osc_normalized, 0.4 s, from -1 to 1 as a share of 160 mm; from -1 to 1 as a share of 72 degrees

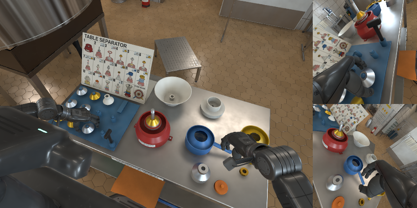R 397 -328 195, 1 0 -100, 86 50 1, 26, tips 15 26 124, 24 67 125, 7 67 125, -10 41 66, -21 40 59. L 353 292 24, 1 0 -100, -72 70 -1, 69, tips 15 -5 125, 24 -89 126, 6 -89 125, -10 -40 66, -21 -39 60. Base. Camera 62 -188 810, 56 23 -79, 39 -92 1

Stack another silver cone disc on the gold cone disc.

[0.000, 0.000, 0.000, 0.000, 0.000, 0.000, 0.45, 0.000, 0.000, 0.000, 0.000, 0.000, 0.000, 0.000, 0.000, 0.000, 0.000, 0.000, 0.000, 0.000, 0.000, 0.000, 0.004, 0.005, 0.004, 0.000, 0.000, 0.000, -0.30, -0.001, -0.018, -0.006, -0.006, 0.020, -0.006, 0.000, 0.030, 0.000, 0.000, 0.000, 0.000, 0.000, 0.000, 0.000, 0.000, 0.000, 0.000]
